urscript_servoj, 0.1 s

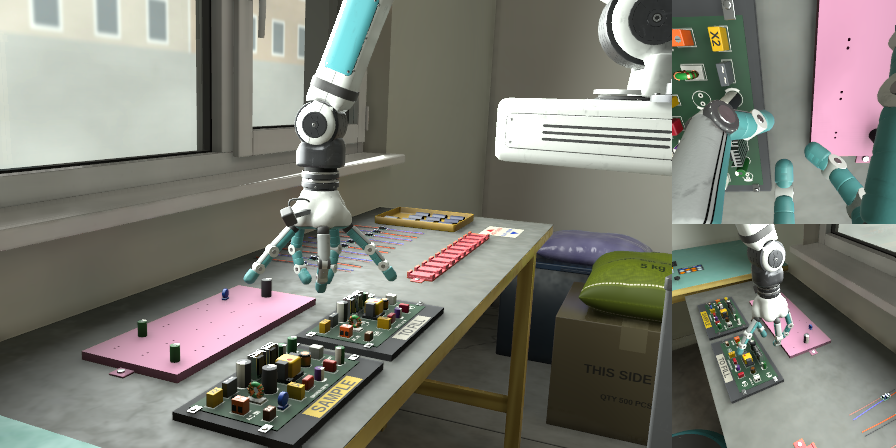R joints -27 47 113 1 20 65, 467 214 53, -1 0 -100, 78 -63 -1, 40, tips 0 -28 147, 112 -36 130, 17 23 146, -16 23 147, -112 -36 129. Torso joints 762. Camera -272 999 348, 66 -73 -18, -74 -67 3
servoj([-0.4786, 0.8149, 1.9752, 0.0153, 0.3557, 1.1432])
rq_move(190)
set_thumb([0.000, -0.028, 0.147])
set_index([0.112, -0.036, 0.130])
set_middle([0.017, 0.023, 0.146])
set_ring([-0.016, 0.023, 0.147])
set_little([-0.112, -0.036, 0.129])
set_torso([0.762])

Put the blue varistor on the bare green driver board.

servoj([-0.4790, 0.8948, 1.7764, -0.0016, 0.4683, 0.7573])
set_index([0.113, -0.036, 0.129])
set_middle([0.017, 0.022, 0.146])
set_ring([-0.017, 0.023, 0.147])
set_little([-0.113, -0.036, 0.129])
